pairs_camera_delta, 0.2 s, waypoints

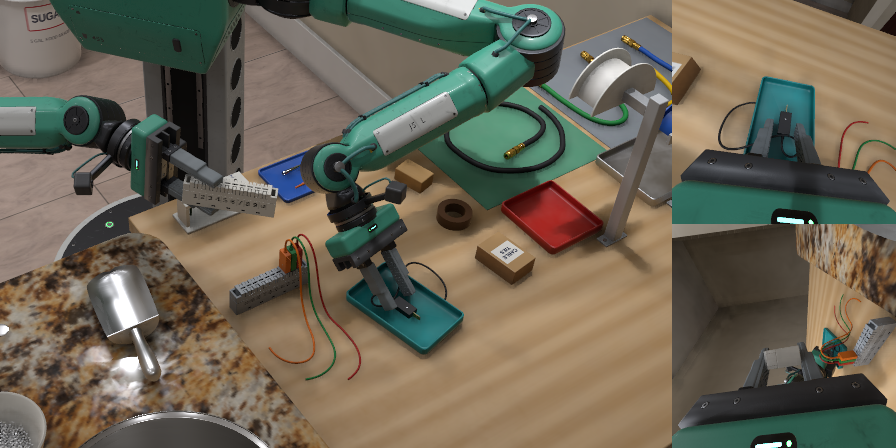R -167 -42 1385, 82 48 -32, -15 71 68, 39. L 88 102 1509, 47 87 15, -68 47 -56, 31. Camera 1973, 7 -73 -68

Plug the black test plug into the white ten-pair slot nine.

R: position x=-1 y=+0 z=+0 rotation rx=+0.0 ry=+0.0 rz=+0.1 grip=-10 | L: position x=-1 y=+4 z=+3
